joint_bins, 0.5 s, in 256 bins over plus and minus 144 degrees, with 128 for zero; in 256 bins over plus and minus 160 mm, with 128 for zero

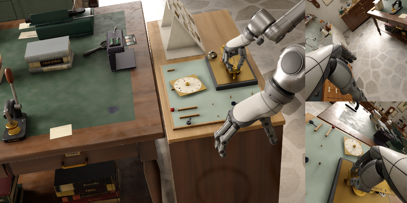R joints -18 82 -8 118 38 -46 60, 478 -576 97, 0 0 -100, 96 -28 0, 13, tips 16 35 133, 27 65 135, 7 64 134, -11 46 60. L joints 73 66 -42 121 70 -96 65, 633 236 435, 0 0 -100, -100 0 0, 104, tips 9 10 133, 25 -112 135, 6 -113 135, -11 -113 131. Torso joints 735. Base. Camera 830 1005 1172, 1 -80 -60, -99 9 -13

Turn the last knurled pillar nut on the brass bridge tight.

136 120 125 130 120 104 148 0 128 128 128 128 127 128 128 129 128 128 128 128 128 128 128 128 128 128 128 255 128 128 128 128 128 128 128 128 128 128 128 128 128 128 128 128
